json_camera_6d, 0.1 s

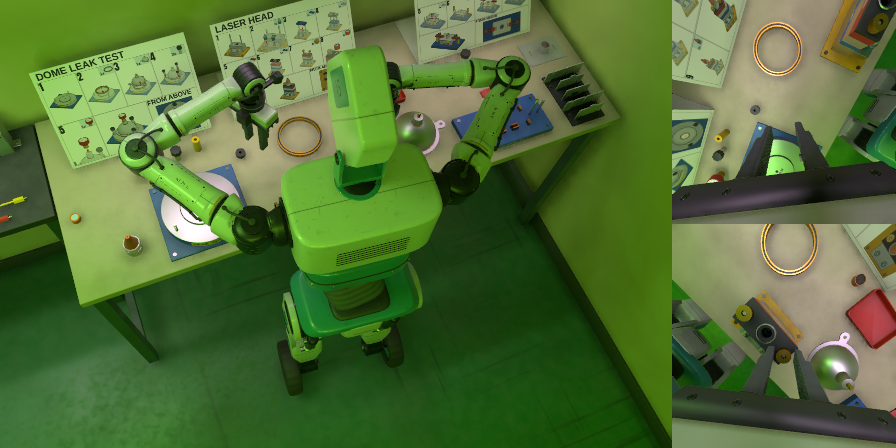R 112 -247 1778, -5 42 90, 46 -79 40, 35. L -214 -227 1709, -5 42 90, 80 56 -22, 40. Base. Camera 2506, 5 -42 -91
{"right": {"position": [0.112, -0.247, 1.778], "rotation": [-0.887, -0.436, 0.153, 0.459, -0.794, 0.400], "gripper": 0.035}, "left": {"position": [-0.214, -0.227, 1.709], "rotation": [0.603, -0.710, 0.364, 0.797, 0.562, -0.222], "gripper": 0.040}, "base": [0.000, 0.000, 0.000]}

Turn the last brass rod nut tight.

{"right": {"position": [0.112, -0.247, 1.778], "rotation": [-0.983, -0.183, 0.033, 0.180, -0.889, 0.421], "gripper": 0.013}, "left": {"position": [-0.214, -0.227, 1.710], "rotation": [0.601, -0.711, 0.365, 0.798, 0.561, -0.222], "gripper": 0.040}, "base": [0.000, 0.000, 0.000]}
